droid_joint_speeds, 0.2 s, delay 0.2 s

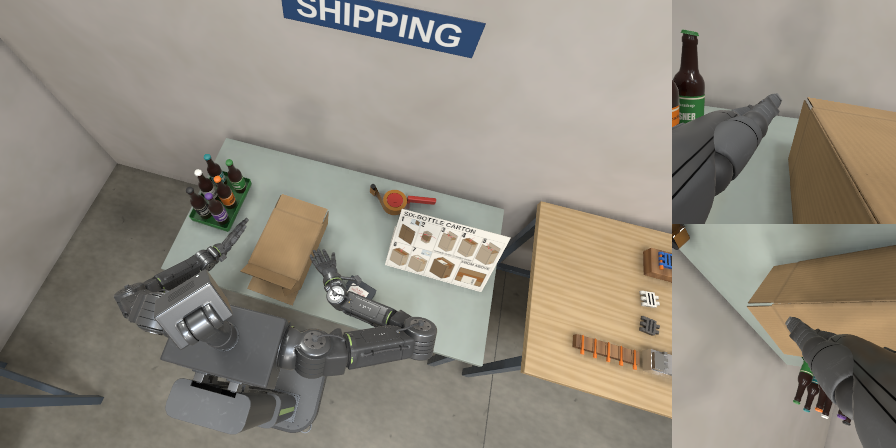R joints 56 67 -104 132 -45 -42 -61, 452 -142 1083, 85 39 37, 24 34 -91, 25, tips 47 87 63, 22 121 81, 4 129 86, -15 119 85, -33 103 71. L joints 4 46 -44 87 41 11 58, 475 194 869, 31 -77 -56, -95 -23 -21, 25, tips 46 -87 63, 22 -121 82, 4 -129 86, -15 -121 82, -34 -103 71. Torso joints 865. Base. Camera -12 -289 2370, 39 9 -91, 24 -97 0

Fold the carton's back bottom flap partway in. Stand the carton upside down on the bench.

[-0.12, -0.17, -0.22, -0.19, -0.32, -0.29, -0.70, 0.69, 0.000, 0.000, 0.000, 0.000, 0.000, 0.000, 0.000, 0.000, 0.000, 0.000, 0.000, 0.000, 0.000, 0.000, 0.000, 0.06, -0.06, -0.19, -0.18, 0.03, 0.34, 0.27, 0.68, 0.000, 0.000, 0.000, 0.000, 0.000, 0.000, 0.000, 0.000, 0.000, 0.000, 0.000, 0.000, 0.000, 0.000, 0.000, -0.002, 0.000, 0.000, 0.00]
